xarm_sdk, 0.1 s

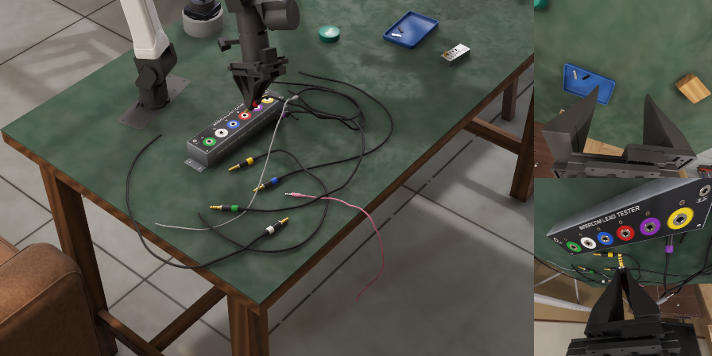R 318 -310 99, 32 -31 -89, 37 91 -19, 12. L 396 295 108, 0 -7 -100, -4 100 -7, 75. Camera 1075 -1524 1229, -37 63 -69, 87 49 -3
right.set_servo_cartesian([317.9, -309.6, 98.7, -168.1, 24.2, 162.8])
right.set_gripper_position(134)
left.set_servo_cartesian([396.1, 295.1, 108.3, -176.1, 0.0, -177.5])
left.set_gripper_position(850)

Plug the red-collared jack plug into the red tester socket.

right.set_servo_cartesian([310.0, -306.8, 98.4, -167.3, 31.8, 160.5])
right.set_gripper_position(78)
